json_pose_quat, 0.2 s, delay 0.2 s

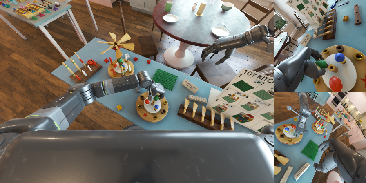R 432 -381 331, 0 0 -100, 42 91 0, 51, tips 15 14 124, 24 79 125, 6 80 125, -10 40 66, -21 39 60. L 340 -136 80, -7 3 -100, -14 99 4, 27, tips 14 -25 124, 25 -68 126, 6 -66 124, -10 -42 57, -22 -41 52. Base. Head 0 62. Camera 57 -3 705, 47 0 -88, 0 -100 0
{"right": {"position": [0.432, -0.381, 0.331], "rotation": [0.002, 0.213, 0.977, 0.000], "gripper": 0.051, "thumb": [0.015, 0.014, 0.124], "index": [0.024, 0.079, 0.125], "middle": [0.006, 0.080, 0.125], "ring": [-0.010, 0.040, 0.066], "little": [-0.021, 0.039, 0.060]}, "left": {"position": [0.340, -0.136, 0.080], "rotation": [0.034, 0.070, -0.997, -0.018], "gripper": 0.027, "thumb": [0.014, -0.025, 0.124], "index": [0.025, -0.068, 0.126], "middle": [0.006, -0.066, 0.124], "ring": [-0.010, -0.042, 0.057], "little": [-0.022, -0.041, 0.052]}, "base": [0.000, 0.000, 0.000], "head": [0.002, 1.083]}

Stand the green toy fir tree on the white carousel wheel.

{"right": {"ring": [-0.010, 0.041, 0.065]}, "left": {"position": [0.340, -0.135, 0.079], "rotation": [0.033, 0.071, -0.997, -0.019], "gripper": 0.048, "thumb": [0.015, -0.014, 0.124], "index": [0.024, -0.080, 0.125], "middle": [0.006, -0.079, 0.125], "ring": [-0.010, -0.039, 0.061], "little": [-0.021, -0.038, 0.055]}}
